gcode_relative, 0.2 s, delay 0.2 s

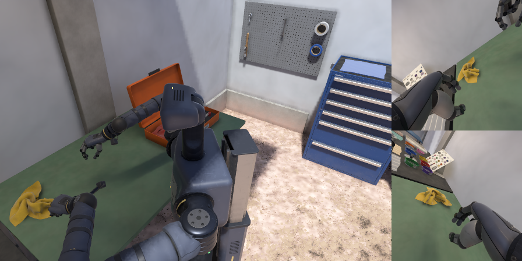R 495 -380 962, 31 1 -95, 95 7 31, 23, tips 15 28 125, 24 66 126, 6 65 125, -10 40 66, -21 39 60. L 541 -62 953, 26 -17 -95, -78 54 -31, 35, tips 15 -22 124, 24 -72 125, 7 -72 125, -10 -40 66, -22 -39 60. Base. Camera 155 651 1803, -14 -80 -58, -99 17 1

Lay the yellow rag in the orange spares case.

T1 G91 G1 X-4.1 Y-4.8 Z0.0 A0.0 B0.0 C-0.4 S22.5
T2 G91 G1 X-0.8 Y-5.7 Z0.2 A-0.1 B0.0 C-0.3 S34.6
M100 (base) 0.0 0.0 0.3
